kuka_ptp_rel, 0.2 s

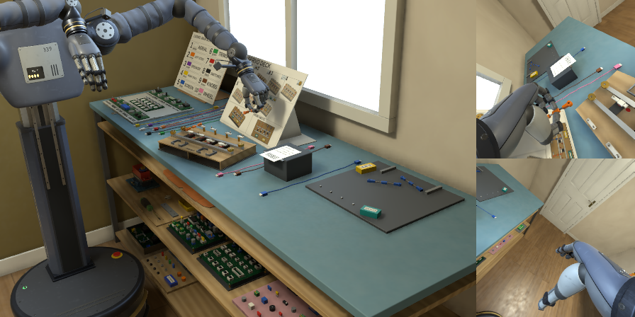R joints 113 8 -86 108 78 -96 99, 432 73 1169, 0 0 -100, 100 0 0, 96, tips 15 -12 123, 21 106 124, 4 106 125, -13 107 122, -28 104 102. L joints 30 106 -62 92 118 -24 -20, 397 625 947, -1 0 -100, -100 -8 1, 0, tips 18 -36 107, 19 -55 107, 7 -44 65, -10 -42 57, -22 -41 52. Torso joints 726. Base. Camera 1892 -352 1544, -79 47 -40, 53 84 -5

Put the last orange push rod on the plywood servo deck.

R: PTP_REL {A1 0.36, A2 -0.14, A3 0.29, A4 0.63, A5 0.27, A6 -0.43, A7 0.70}
L: PTP_REL {A1 2.59, A2 0.13, A3 -2.28, A4 -0.35, A5 3.10, A6 -1.08, A7 -5.17}
SET_base({forward 0.4, left 0.0, turn_left 0.00})
